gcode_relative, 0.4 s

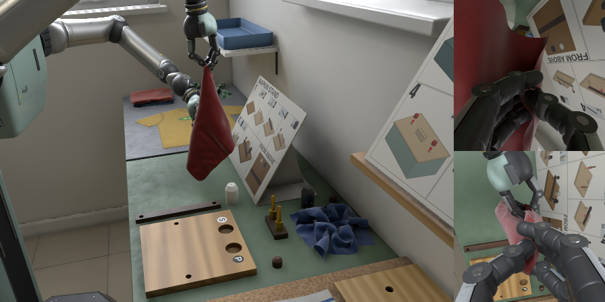R 594 103 380, 10 10 -99, 99 11 11, 0, tips 0 -3 144, 23 -4 144, 0 10 150, -23 -4 144. L 615 107 181, 44 -82 -37, 88 48 -1, 0, tips 0 7 146, 23 4 144, 0 -9 149, -23 1 146. Base. Camera 561 -1077 662, 6 90 -43, 99 -9 -6

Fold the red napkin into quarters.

T1 G91 G1 X-14.1 Y-11.3 Z2.1 A-1.0 B-1.1 C10.4 S0.0
T2 G91 G1 X-11.1 Y18.3 Z12.2 A7.3 B1.6 C-10.8 S0.0
